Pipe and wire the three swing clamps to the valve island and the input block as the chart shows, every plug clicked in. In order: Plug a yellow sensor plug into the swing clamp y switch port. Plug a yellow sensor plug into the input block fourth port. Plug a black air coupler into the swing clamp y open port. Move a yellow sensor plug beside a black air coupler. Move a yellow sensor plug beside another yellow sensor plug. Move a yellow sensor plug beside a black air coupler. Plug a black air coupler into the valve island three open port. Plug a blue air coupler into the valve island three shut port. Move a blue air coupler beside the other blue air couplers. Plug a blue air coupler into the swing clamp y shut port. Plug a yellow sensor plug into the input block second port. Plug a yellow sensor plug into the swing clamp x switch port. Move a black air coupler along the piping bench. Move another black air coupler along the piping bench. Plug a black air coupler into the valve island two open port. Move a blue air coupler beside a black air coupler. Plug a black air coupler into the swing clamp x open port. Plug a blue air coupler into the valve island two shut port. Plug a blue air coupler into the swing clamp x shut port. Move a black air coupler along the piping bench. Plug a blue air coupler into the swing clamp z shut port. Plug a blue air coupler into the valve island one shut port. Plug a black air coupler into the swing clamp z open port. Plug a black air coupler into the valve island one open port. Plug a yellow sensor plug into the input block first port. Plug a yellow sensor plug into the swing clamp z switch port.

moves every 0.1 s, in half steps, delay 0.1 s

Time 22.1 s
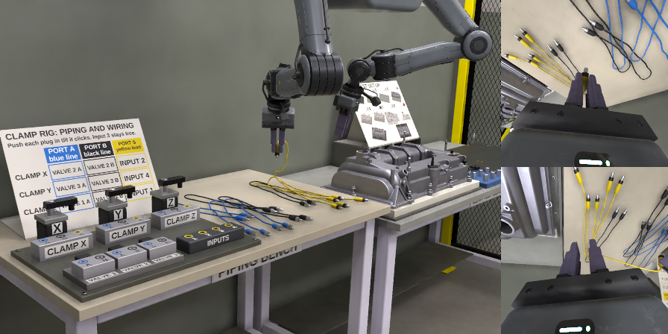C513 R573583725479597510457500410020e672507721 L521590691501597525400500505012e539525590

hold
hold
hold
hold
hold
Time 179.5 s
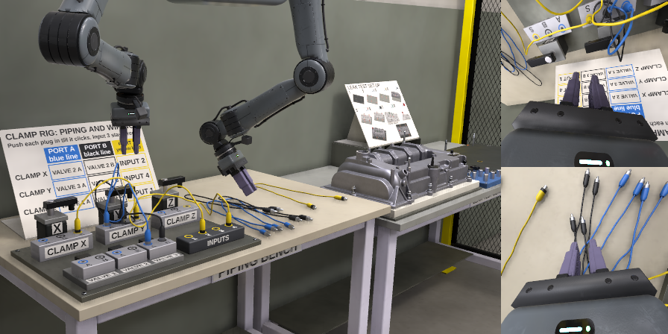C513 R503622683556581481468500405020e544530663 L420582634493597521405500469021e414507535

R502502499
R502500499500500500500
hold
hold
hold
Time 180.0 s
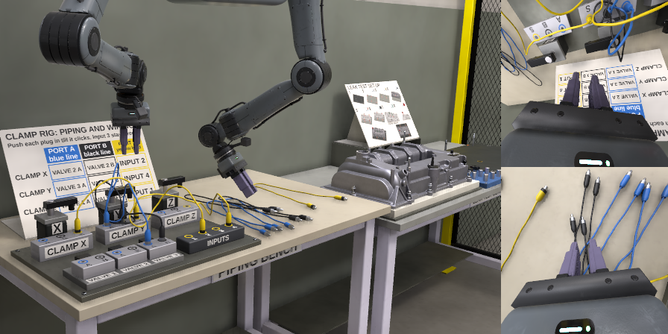C513 R503623683557580481468500405020e542531663 L420582634493597521405500469021e414507535

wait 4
R499500498
hold
hold
hold
R518508492498500494500
R537516484496500489500
R548520481495502485500
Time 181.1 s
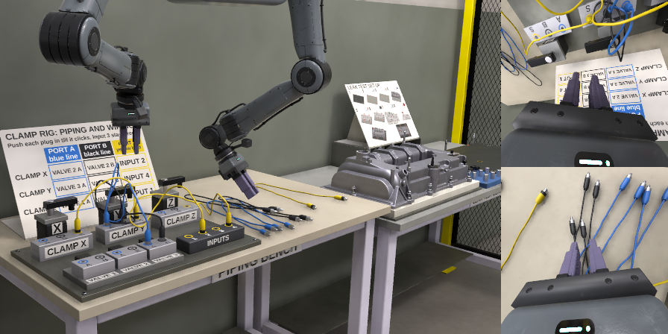C513 R505624681560578480468500405020e542531663 L420582634493597521405500469021e414507535

R548520481495502485500
R536520487494502489500
R522520491
R511520496499500498500
R506520498499500498480
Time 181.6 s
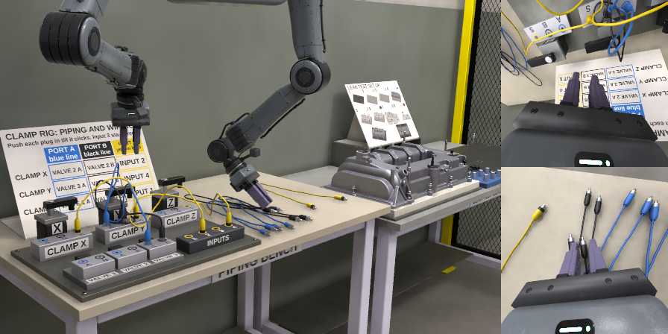C513 R515630677567571476467500406020e541531664 L420582634493597521405500469021e414507535

R500514500500500500500
hold
hold
hold
hold
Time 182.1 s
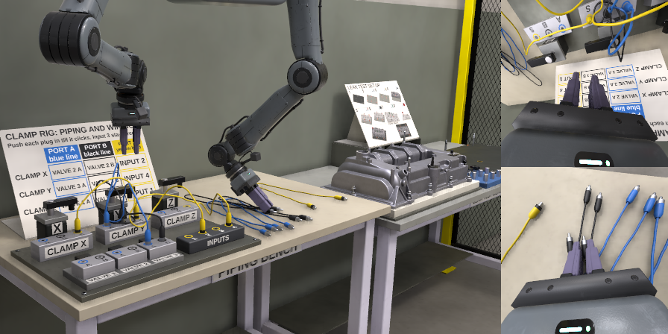C513 R516632677567570476467500406012e539531665 L420582634493597521405500469021e414507535

hold
hold
hold
hold
Re494500506
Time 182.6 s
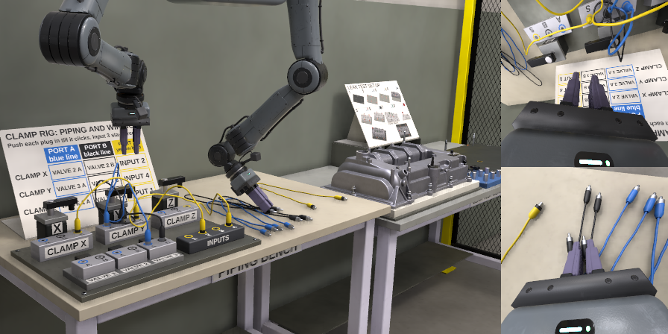C513 R516632677567570476467500406012e539531665 L420582634493597521405500469021e414507535

hold
R500498500
R499494498
R499474498
R500458500500502500500
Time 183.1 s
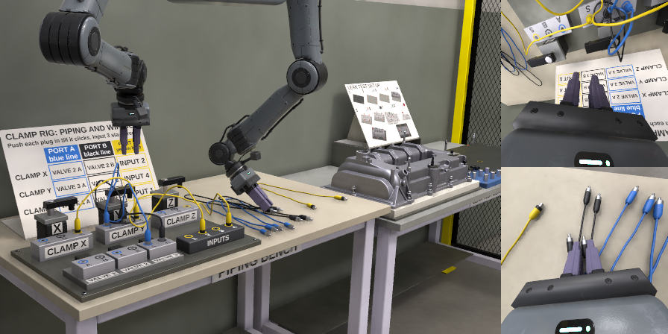C513 R515631677567570476467500406012e539531665 L420582634493597521405500469021e414507535

R499460496500508500500
R493472492499514498500
R489488487499520498500
R487500485500524500500
R489504485500528500500
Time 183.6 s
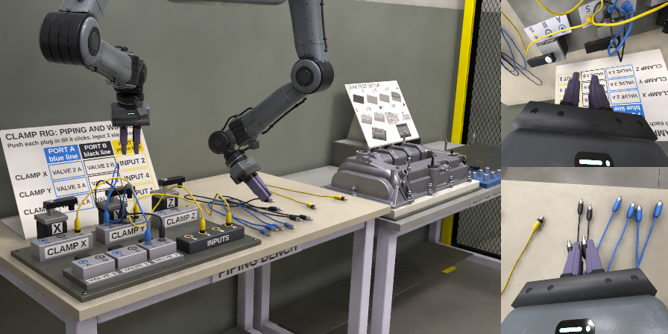C513 R514623675563570468455500411012e542530658 L420582634493597521405500469021e414507535

R487506485502528499500
R486506483502528499500
R486504483500528500500
R487504485500526500500
R485506486500524500500
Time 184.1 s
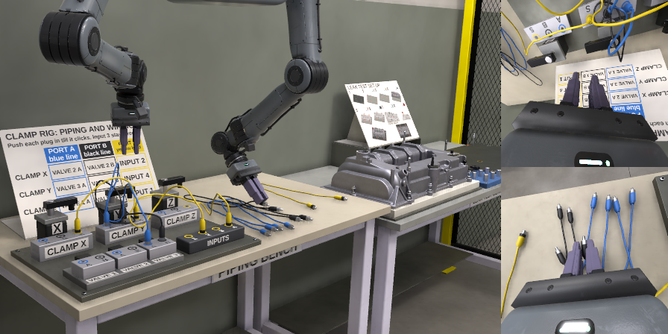C513 R510625670553570452433500426012e537530653 L420582634493597521405500469021e414507535

R489514491500518500500
R494522494501512502500
R497528499
R500530500
R499520503
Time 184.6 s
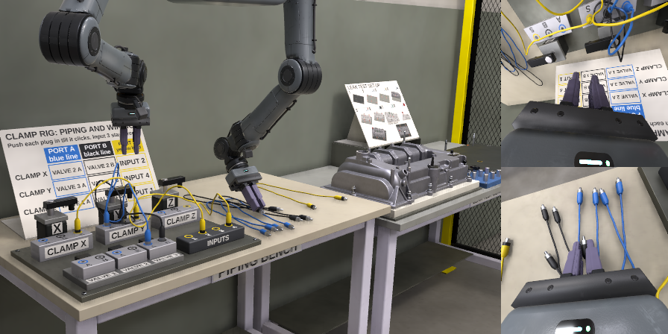C513 R508630668546571446424500435012e533531652 L420582634493597521405500469021e414507535

hold
hold
hold
hold
hold
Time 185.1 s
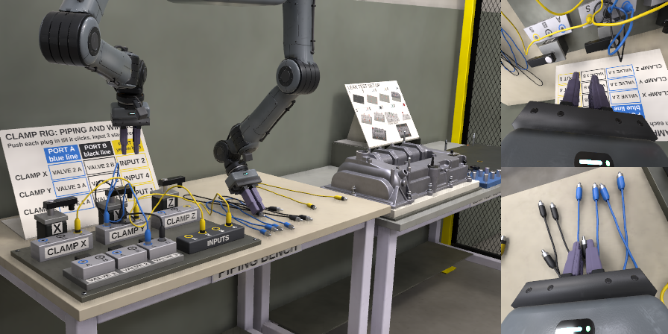C513 R508632669546571446424500435012e532531654 L420582634493597521405500469021e414507535

hold
R500500500499500498515
R500500500499500498508
R500500500500500500500
hold
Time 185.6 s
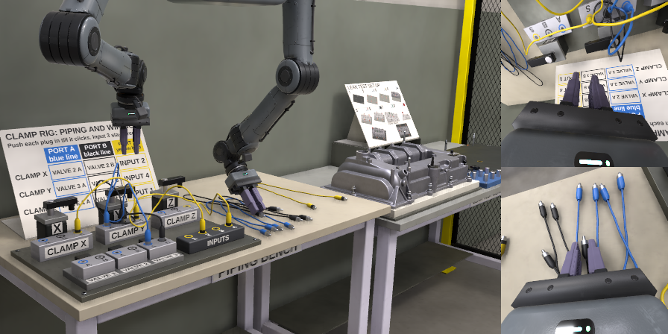C513 R508632669546570446424500435025e531531655 L420582634493597521405500469021e414507535

hold
hold
hold
hold
hold
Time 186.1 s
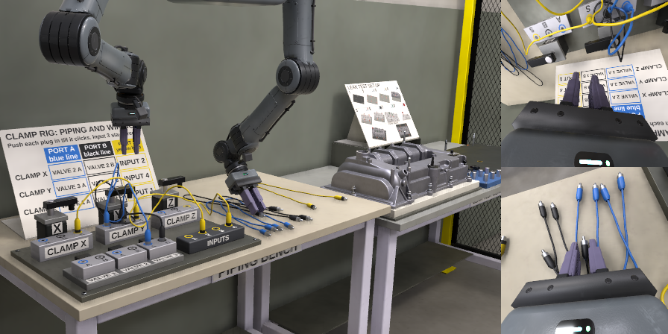C513 R508632669546570446424500435020e531531654 L420582634493597521405500469021e414507535

hold
R500488500
R500468500
R501460502501496502500
R499464511501490502500
